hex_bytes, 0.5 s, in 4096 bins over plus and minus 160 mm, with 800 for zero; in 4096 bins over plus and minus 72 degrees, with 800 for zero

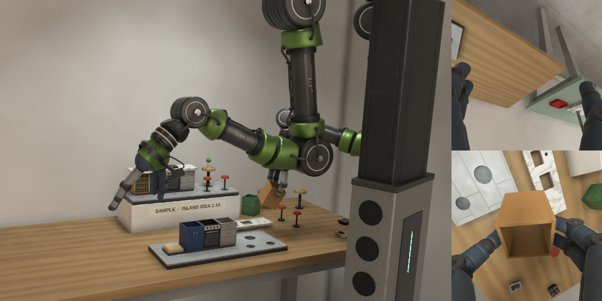R 190 400 1645, -19 95 25, -18 -29 94, 52, tips 0 -34 145, 12 35 146, -12 35 146. L -194 307 1106, -35 91 22, -54 0 -84, 126, tips 0 75 145, 12 -74 147, -12 -74 147. Base. Camera 580, 1 17 99, 100 -4 0

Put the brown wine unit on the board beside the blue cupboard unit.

B6D7337C66E192B403B41800800800800800800800800800800800800800800800000800800800800800800800800800800800800
